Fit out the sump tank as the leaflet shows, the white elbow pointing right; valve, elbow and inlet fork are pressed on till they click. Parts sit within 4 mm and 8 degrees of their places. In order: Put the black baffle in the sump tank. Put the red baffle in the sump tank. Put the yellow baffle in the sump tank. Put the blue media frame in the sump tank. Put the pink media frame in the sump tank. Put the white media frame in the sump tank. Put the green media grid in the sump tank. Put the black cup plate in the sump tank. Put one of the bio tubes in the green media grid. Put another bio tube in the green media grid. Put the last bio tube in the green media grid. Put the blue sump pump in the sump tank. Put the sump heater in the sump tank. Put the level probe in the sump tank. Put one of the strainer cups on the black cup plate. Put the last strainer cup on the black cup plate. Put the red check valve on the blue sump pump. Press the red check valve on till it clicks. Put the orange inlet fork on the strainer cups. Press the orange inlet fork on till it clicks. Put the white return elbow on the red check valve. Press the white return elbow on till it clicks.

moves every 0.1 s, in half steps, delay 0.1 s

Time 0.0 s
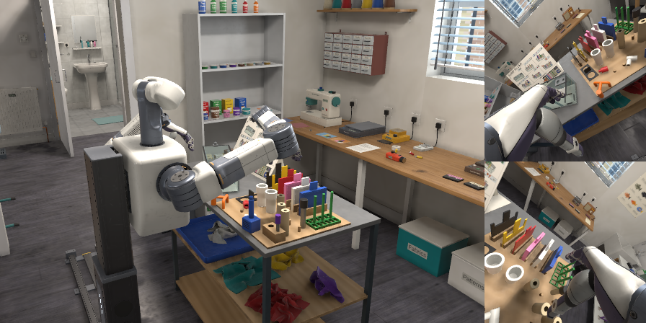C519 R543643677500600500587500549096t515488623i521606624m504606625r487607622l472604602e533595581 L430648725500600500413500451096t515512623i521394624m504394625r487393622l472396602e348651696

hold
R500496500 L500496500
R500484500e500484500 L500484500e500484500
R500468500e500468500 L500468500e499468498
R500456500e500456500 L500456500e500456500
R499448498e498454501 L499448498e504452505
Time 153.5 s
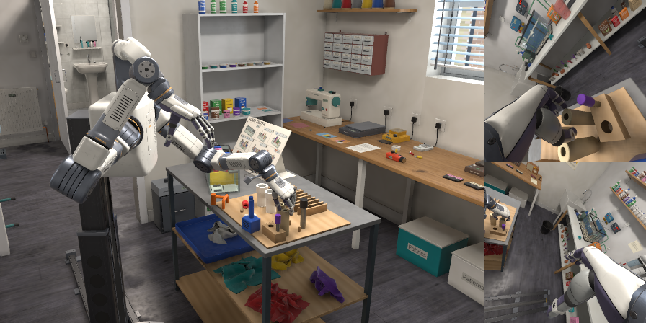C519 R465583539500600500600500500096t515488623i521606624m504606625r487607622l472604602e399596502 L544685644518597518430500571028t515483624i515424626m506457574r490460566l479461560e462654710

L500500500t500496500i500506500
Lt500496500i500506500
Lt500496500i500506500
Lt500496500i500506500
Lt500497500i500505499
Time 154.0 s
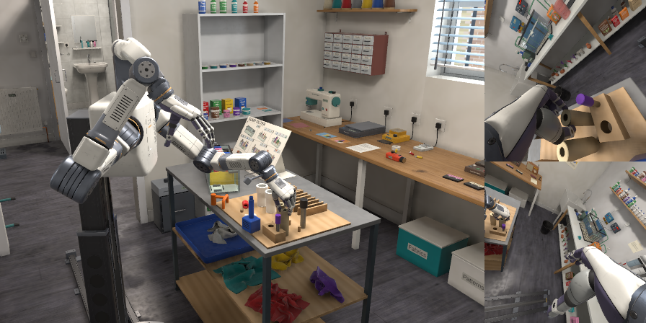C519 R465583539500600500600500500096t515488623i521606624m504606625r487607622l472604602e399596502 L544686644518597518430500571019t515478624i515433626m506457574r490460566l479461560e462654710

L500498500t501491498i502511497m500500498r500499498l500500498
L500490500t501484496i502516494m500500497r500500497
L500476500t501482495i502516494m500500497r500500497l501500497
L500454500t501481496i502517495m500500497r500500497
L500434500i503517495m500500497r500500497l501500498
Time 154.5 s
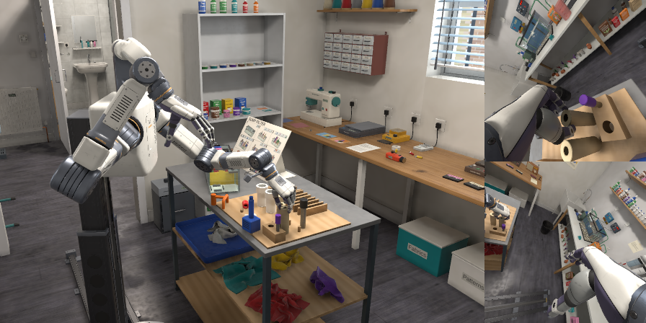C519 R465583539500600500600500500096t515488623i521606624m504606625r487607622l472604602e399596502 L544682644518597518430500571017t515477624i515435625m506456571r490460563l479461557e462653710

L499416503m500500497r500500497l500500498
L498406507500502500500m500500497r500500497l500500498
L492408521500504500500
L483416539500508500500i502518494m500500497r500499497l500499498
L476438562500514500500
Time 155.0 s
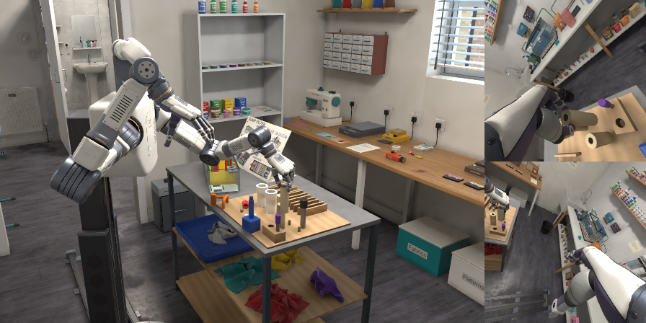C519 R465584538500600500600500500096t515488623i521606624m504606625r487607622l472604602e399596502 L542659647519597518432500573016t515477624i515434625m506456567r491460559l479460554e468646712

L469458581501518502500m500500497l500499498
L463478596501520502500
L460490599500520500500m500499498r499499499l500499499
L459496601500522500500
L458496599501522502500
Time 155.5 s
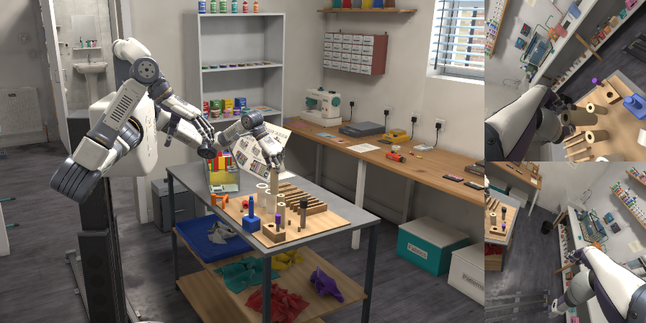C519 R465583539500600500600500500096t515488623i521606624m504606625r487607622l472604602e399596502 L533651670523596514445500584017t515477624i515434625m507456563r490459557l478459552e462645732

L461498601501522502500r500498499l500500499
L461498601501522502500
L459496601501522502500
L459496601501520502500
L461496601498520501500
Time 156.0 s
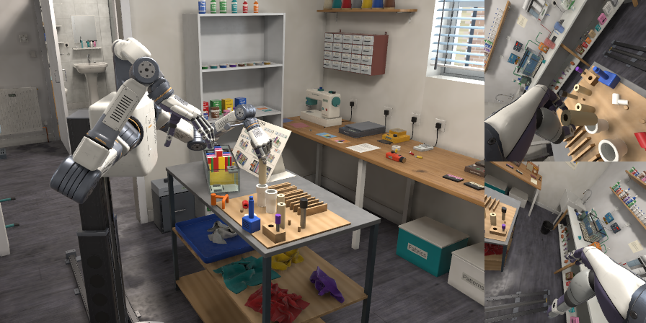C519 R465583539500600500600500500096t515488623i521606624m504606625r487607622l472604602e399596502 L523650695524596510462500593017t515477624i515434625m507455562r490457556l478459551e447642754

L461496601498522501500
L461496601501522502500
L460496599501520502500
L461496601501520502500
L461498601503522501500e451474530
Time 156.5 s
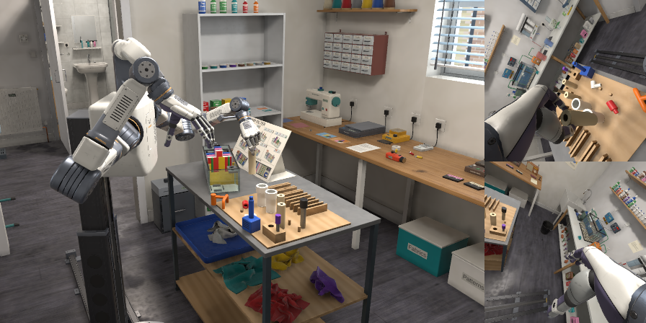C519 R465583539500600500600500500096t515488623i521606624m504606625r487607622l472604602e399596502 L511649725526597504483501599017t515477624i515434625m507455562r490457556l478459551e429635769

L460496599502522499500
L461496601500522500500
L461496601501522502500
L460496599501522502500
L461498601501522502500
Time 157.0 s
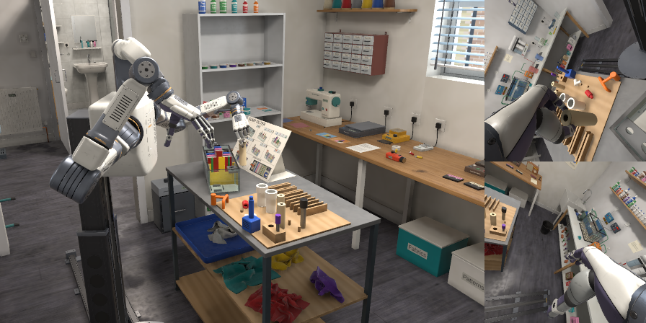C519 R465583539500600500600500500096t515488623i521606624m504606625r487607622l472604602e399596502 L500647752526597499504500600017t515477624i515434625m507455562r490457556l478459551e417627777

L461498601503522501500e481458519
L460498599503520501500e479432526
L460498599501520502500e483420524
L462496598500520500500e496442514
L465500593502520499500e510470505
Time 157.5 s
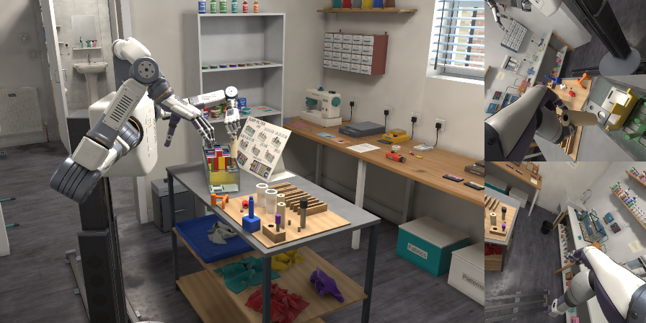C519 R465583539500600500600500500096t515488623i521606624m504606625r487607622l472604602e399596502 L489647779525597493524501597017t515477624i515434625m507455562r490457556l478459551e411613782

L471510574503516501500e513486500
L478518555503512501500e515494500
L487520531503508501500e510498499
L495518512e506498500
L499510503e503498501
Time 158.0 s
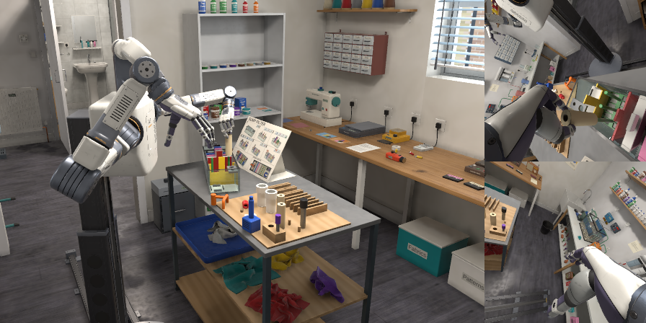C519 R465583539500600500600500500096t515488623i521606624m504606625r487607622l472604602e399596502 L483650795524597491535500594017t515477624i515434625m507455562r490457556l478459551e414608783

Le498498501
hold
L500500500
hold
hold
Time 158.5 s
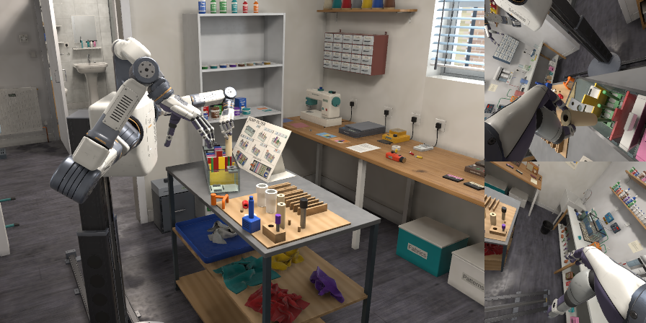C519 R465583539500600500600500500096t515488623i521606624m504606625r487607622l472604602e399596502 L483651795524597491535500594017t515477624i515434625m507455562r490457556l478459551e414608783

hold
L499502498
L499504498502502499500
L499506498504502499500
L499506498504500499500
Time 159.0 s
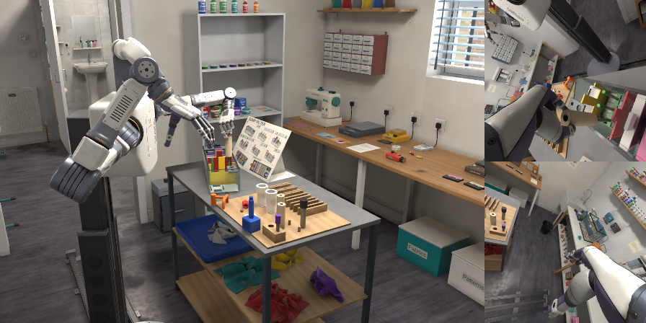C519 R465583539500600500600500500096t515488623i521606624m504606625r487607622l472604602e399596502 L483652795524597492536499593017t515477624i515434625m507455562r490457556l478459551e414608783

L500506500t500482495i503518495
L500508500
L502510499
L502510499
L500506500
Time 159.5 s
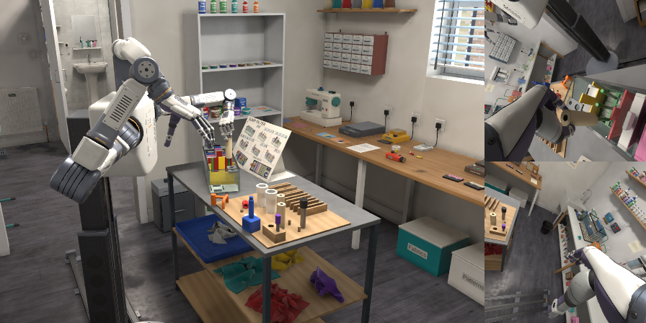C519 R465583539500600500600500500096t515488623i521606624m504606625r487607622l472604602e399596502 L483654795524597493536497593017t514476624i515434626m507455562r490457556l478459551e413608783

hold
hold
hold
L500520500
L500540500
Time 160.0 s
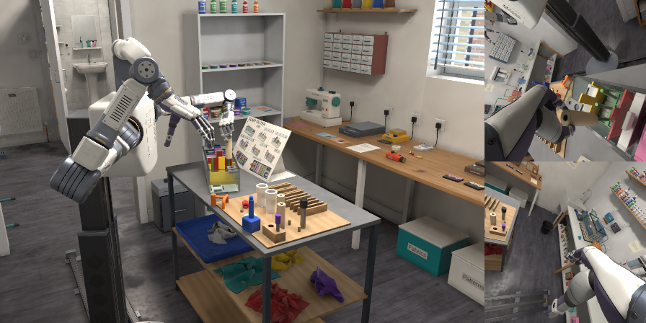C519 R465583539500600500600500500096t515488623i521606624m504606625r487607622l472604602e399596502 L483655795525597493536497593017t514476624i515434626m507455562r490457556l478459551e413608783

L500552500
L501554502502500499500
L500554500
L500552500
L498552501
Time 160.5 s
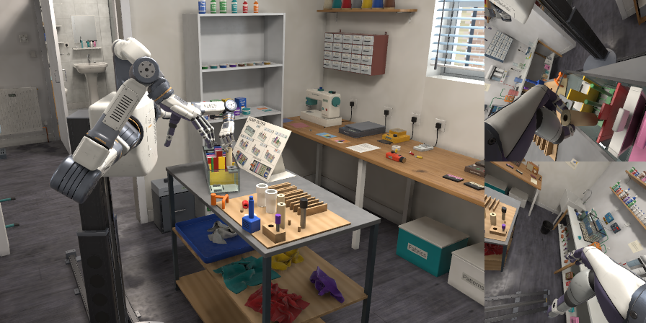C519 R465583539500600500600500500096t515488623i521606624m504606625r487607622l472604602e399596502 L483669795525597494536497593017t514476624i515434626m507455562r490457556l478459551e414613782

L500552500
L500546500503500501500
L501536502
L500528500
L500522500
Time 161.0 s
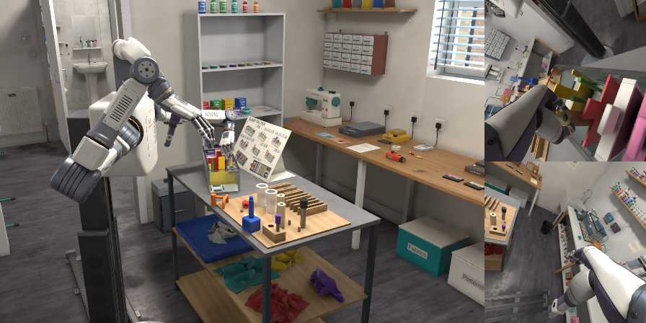C519 R465583539500600500600500500096t515488623i521606624m504606625r487607622l472604602e399596502 L483682795524597495536496593017t514476624i515434626m507455562r490457556l478459551e416619780

hold
L500502500
Lt503482495
hold
hold
L500500500t500491498i501509498
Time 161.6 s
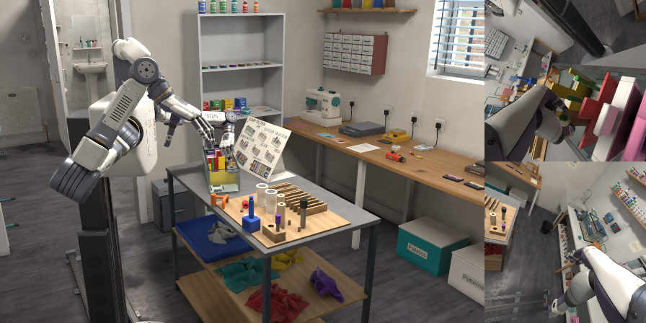C519 R465583539500600500600500500096t515488623i521606624m504606625r487607622l472604602e399596502 L483683795524597495536496593017t515476624i515434626m507455562r490457556l478459551e416621779

L500494500t499500500i500501500
L500482500t499502500i500498500
L500466500t499504500i500496500
L500446500t500507500i500490500m500501503r500501502l500501501e491468511
L501432496500498500500t500505500i500491499m500501507r500504504l501502505e487462512
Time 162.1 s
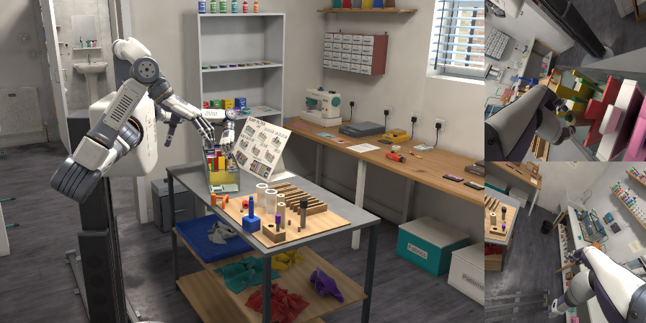C519 R465583539500600500600500500096t515488623i521606624m504606625r487607622l472604602e399596502 L483680795524597495536496593021t514479624i515432626m507455562r490457556l478459551e415619780

L512432473498490501500t501501500i500495499m500502507r500501505l500501504e483464512
L525446446497482503500i500500499m500500506r500501503l500501503e480466509
L534472422497474503500i500501500m500500505r500499504l501501504e479476507
L540498408495468504500l501501504e484490503
L542508403495466504500r500499503
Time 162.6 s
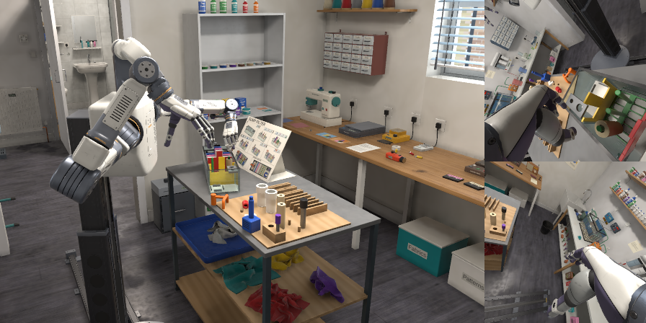C519 R465583539500600500600500500096t515488623i521606624m504606625r487607622l472604602e399596502 L488665782523597497521498598027t515482624i515424625m507457572r490459562l479461557e411609783

L544508402495464506500m500500501r500500502
L544510400495464504500l500500501
L544510400495466504500r500501501
L542510403495466504500r500501501
L543508404497466503500
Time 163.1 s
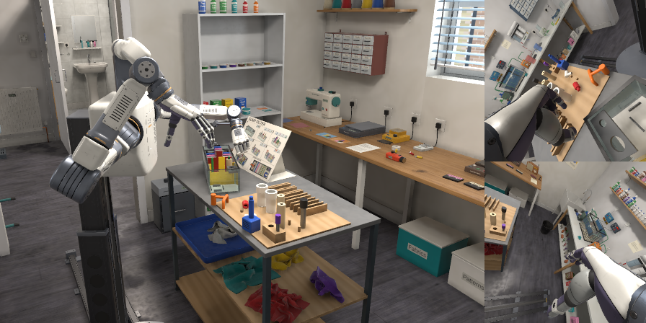C519 R465583539500600500600500500096t515488623i521606624m504606625r487607622l472604602e399596502 L500667755518598500488502599027t515482624i515424625m507457574r490459565l478461559e411613782

L544508402497466503500
L544508400497464503500r500500501
L544508400495464504500
L542508403495466504500
L543508404497466503500
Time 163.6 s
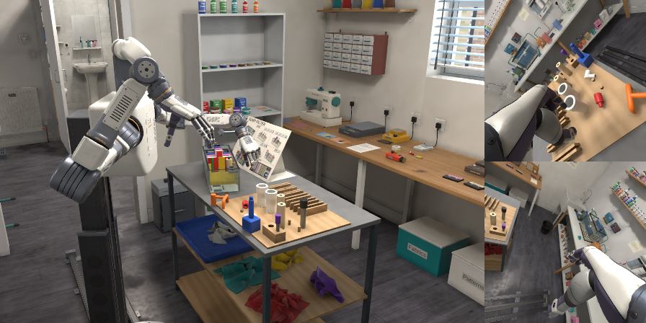C519 R465583539500600500600500500096t515488623i521606624m504606625r487607622l472604602e399596502 L511670729513599503457503590027t515482624i515425625m507457574r490460566l478461559e419624777

L544508402497466503500
L542506403495466506500
L542508403495466506500
L542508403497464503500
L541508405497464503500
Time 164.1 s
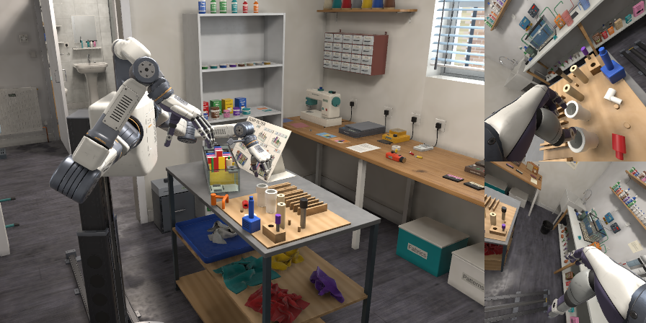C519 R465583539500600500600500500096t515488623i521606624m504606625r487607622l472604602e399596502 L522672704508600503433503574027t515482624i515425625m507457574r490460566l478461559e435637765

L541508405497466503500
L542508403497466505500
L543508404497466505500
L541508405497466503500
L540508408497468503500
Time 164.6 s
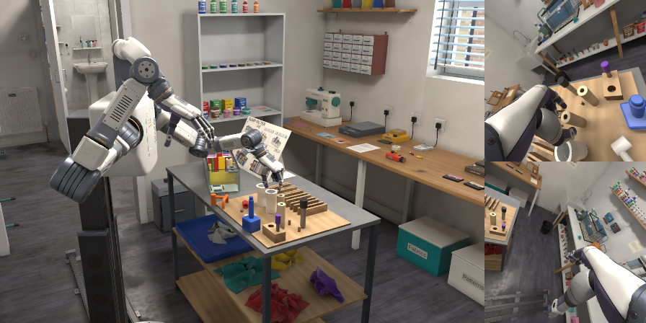C519 R465583539500600500600500500096t515488623i521606624m504606625r487607622l472604602e399596502 L535674675502600502411501545027t515482624i515425625m507457574r490460566l478461559e452647743

L535508418497470503500
L524516442499478503500
L513522469500488500500
L505518490
L501506497
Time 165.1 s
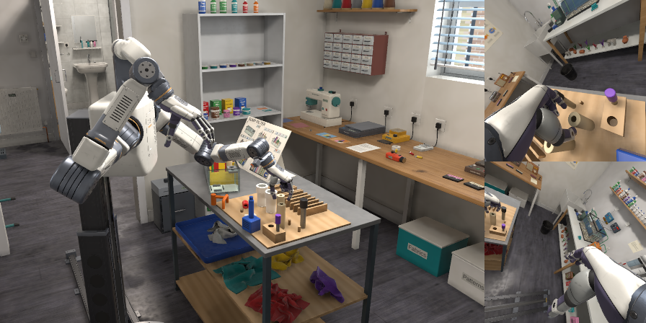C519 R465584538500600500600500500096t515488623i521606624m504606625r487607622l472604602e399596502 L542678659500600500404500527027t515482624i515425625m507457574r490460566l478461559e461651723

hold
L500500500
hold
hold
hold
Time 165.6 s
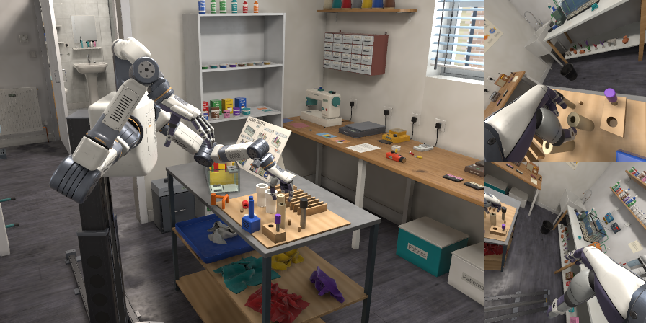C519 R465583539500600500600500500096t515488623i521606624m504606625r487607622l472604602e399596502 L542678659500600500404500527027t515482624i515425625m507457574r490460566l478461559e461651722

hold
L500516500t500503500i500497500
L500532500
L500536500t500502500
L500530500
L500518500
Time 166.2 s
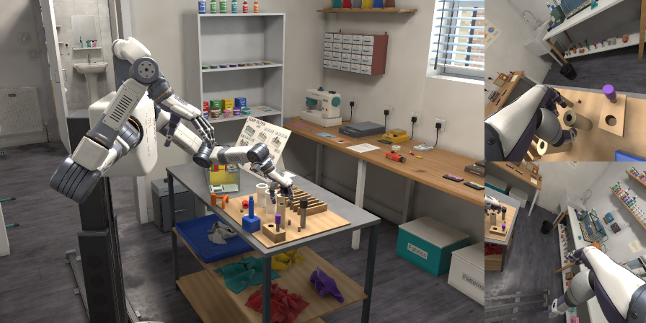C519 R465583539500600500600500500096t515488623i521606624m504606625r487607622l472604602e399596502 L542684659500600500404500527030t515485624i515422625m507457574r490460566l478461559e459653722

hold
hold
Lt500495500i500505500
hold
Lt500495500i500505500
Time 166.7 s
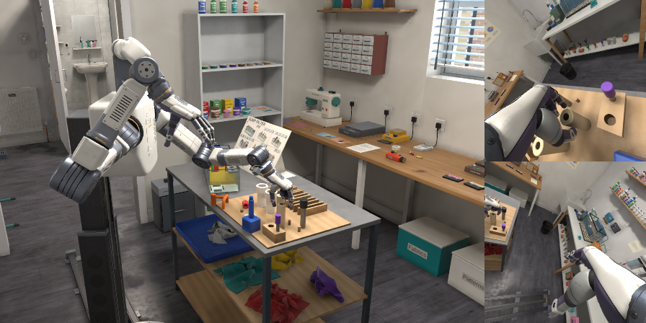C519 R465583539500600500600500500096t515488623i521606624m504606625r487607622l472604602e399596502 L542686659500600500404500527027t515482624i515424625m507457574r490460566l478461559e459653722

Lt500496500i500504500
Lt500496500i500504500
Lt500496500i500504500
Lt500496500i500504500
Lt500496500i500504500
Lt500498500i500503500
Lt501492498i502509498m500500498r500500498l500499498
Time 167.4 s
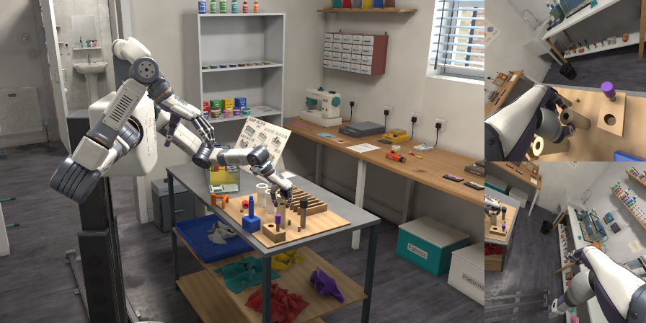C519 R465583539500600500600500500096t515488623i521606624m504606625r487607622l472604602e399596502 L542686659500600500404500527017t515476625i515431625m507457574r490460566l478461559e459653722

Lt501485496i502515496m500500497r500500497l501500497
Lt501483495i502516495m500500497l501499497
L500498500t501482495i502517495m500500497r500500497l501499497
L500488500m500500497r500500497
L500472500m500500497r500500497l500500498
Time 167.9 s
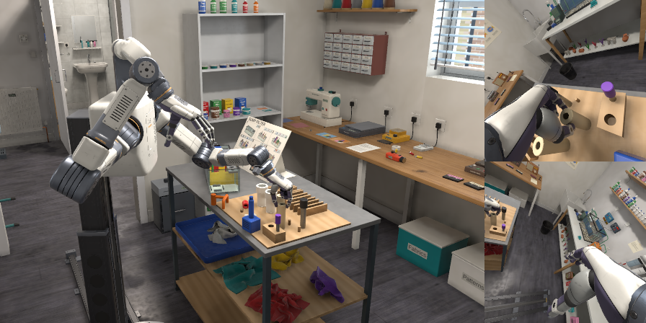C519 R465583539500600500600500500096t515488623i521606624m504606625r487607622l472604602e399596502 L542686659500600500404500527015t515474624i515432625m507457570r490460563l479460556e459653722

L499450498m500500497r500500497l500500498e517482507
L498432501
L499414503t502483496m500500497r500499497l500499498
L496406508
L487408525500502500500
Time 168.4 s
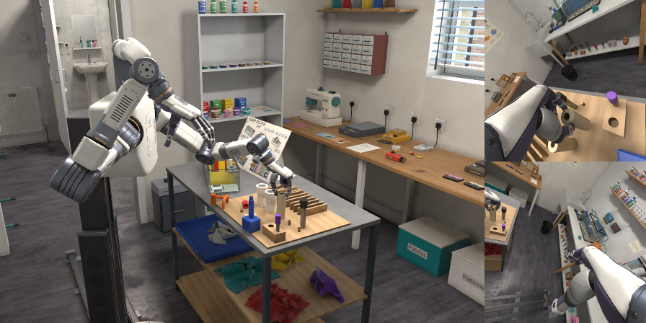C519 R465583539500600500600500500096t515488623i521606624m504606625r487607622l472604602e399596502 L541674659500600500404500527015t515474624i515432625m507457566r490460559l479460553e463648723

L478420543501504502500m500499498r499499498l500499499
L467438567501506502500
L458460585500506500500
L453478595500506500500
L449486598501508502500
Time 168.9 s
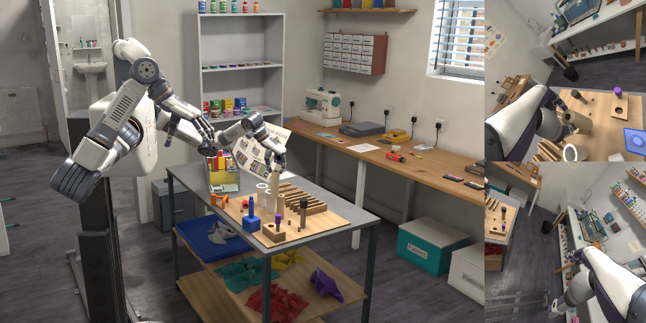C519 R465584538500600500600500500096t515488623i521606624m504606625r487607622l472604602e399596502 L536653671500600500405500530015t515474624i515432625m507456563r490458556l478458551e462643735

L449490598499508503500
L451490597498506501500
L451492597500506500500e424476585
L449490598501508502500
L449490598501508502500
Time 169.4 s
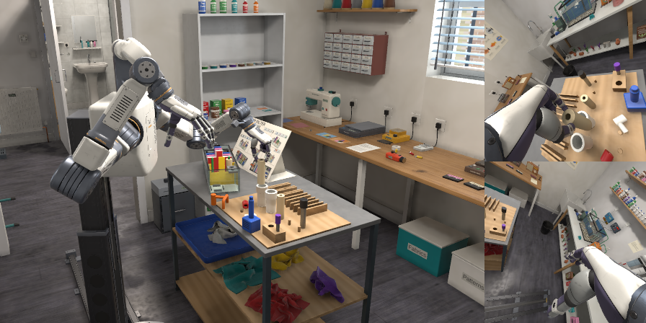C519 R465583539500600500600500500096t515488623i521606624m504606625r487607622l472604602e399596502 L522649697501600499407501536016t515474624i515432625m507456563r490458556l478458551e444640758

L449492598500508500500
L451492597500508500500
L451490597501506502500
L451490595501506502500e409444544
L453490590500506500500e417474522
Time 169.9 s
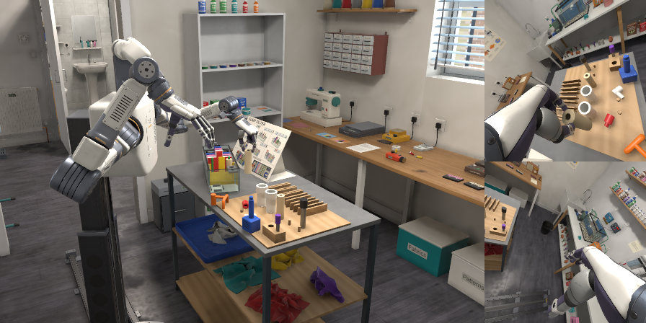C519 R465583539500600500600500500096t515488623i521606624m504606625r487607622l472604602e399596502 L507647727500600500410500543016t515474624i515432625m507456563r490458556l478458551e419626777

L454490594500508500500e428502506
L453490597501508502500e441526494
L450492600501506502500e449540485
L448492601501506502500e459534484
L448492601501506502500
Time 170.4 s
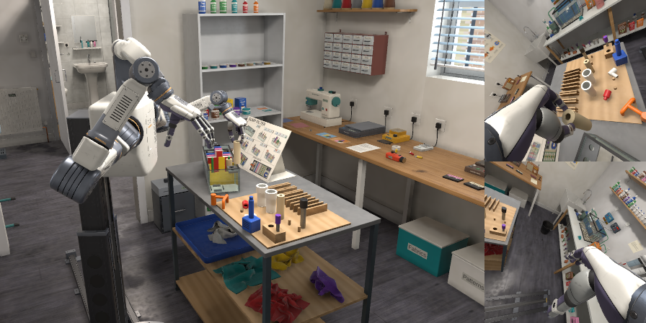C519 R465583539500600500600500500096t515488623i521606624m504606625r487607622l472604602e399596502 L495644750500600500413500549016t515474624i515432625m507456563r490458556l478458551e400628778

L449492598501508502500
L449492598501508502500
L451494597501506502500
L455506590501506502500
L460518578501506502500
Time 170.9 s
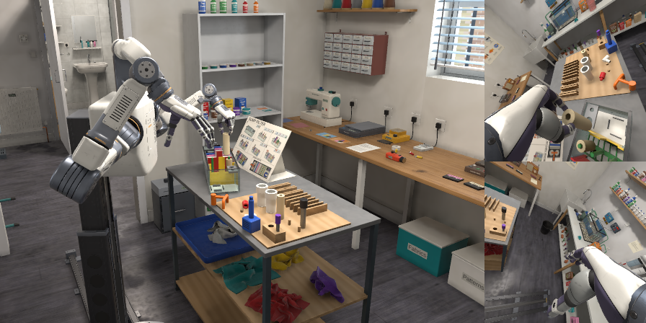C519 R465583539500600500600500500096t515488623i521606624m504606625r487607622l472604602e399596502 L480641780501600500417501555016t515474624i515432625m507456563r490458556l478458551e394632775

L470532556
L480542536501502502500
L489538518
L496526508
L501514502
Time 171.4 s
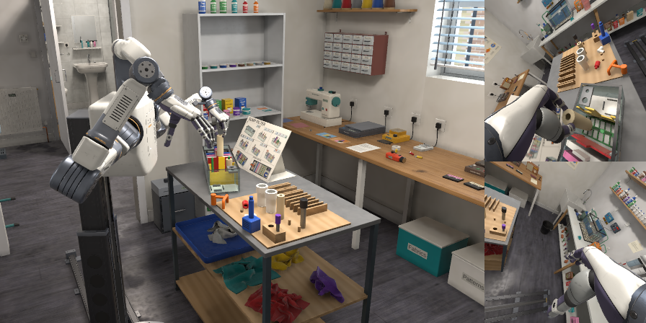C519 R465583539500600500600500500096t515488623i521606624m504606625r487607622l472604602e399596502 L473649793500600500419500558016t515474624i515432625m507456563r490458556l478458551e392635774

hold
hold
hold
hold
hold
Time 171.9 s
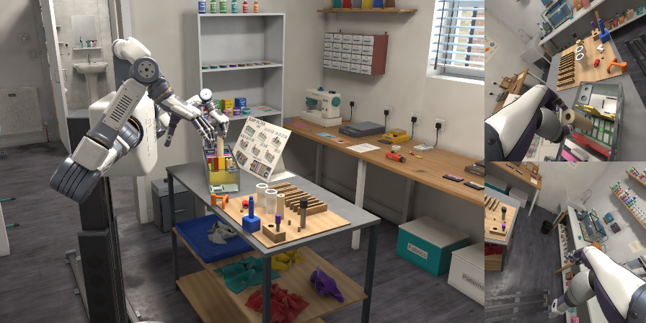C519 R465583539500600500600500500096t515488623i521606624m504606625r487607622l472604602e399596502 L473651794500600500418500558015t515474624i515432625m507456563r490458556l478458551e391635774

L500496500
hold
L501498502499500498500
hold
hold
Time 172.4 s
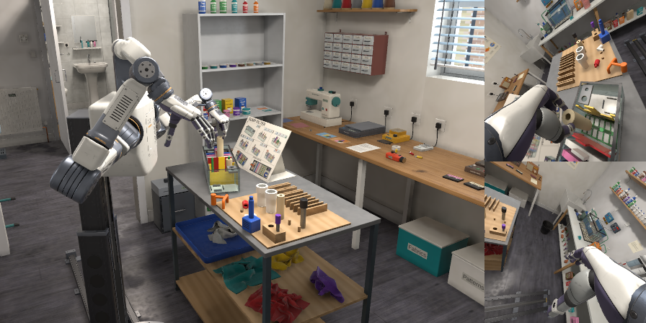C519 R465583539500600500600500500096t515488623i521606624m504606625r487607622l472604602e399596502 L473651794500600500418500558015t515474624i515432625m507456563r490458556l478458551e391635774

L500502500498498501500
L500506500
L500508500500500500500
L498510501
L498508501
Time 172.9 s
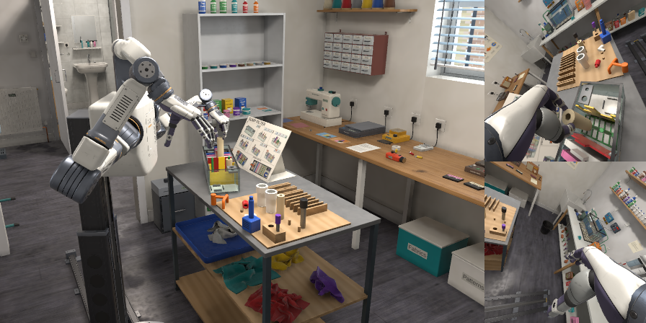C519 R465583539500600500600500500096t515488623i521606624m504606625r487607622l472604602e399596502 L473652794501600499418501557016t515474624i515432625m507456563r490458556l478458551e391636773

L500504500
hold
hold
L500520500
L500540500
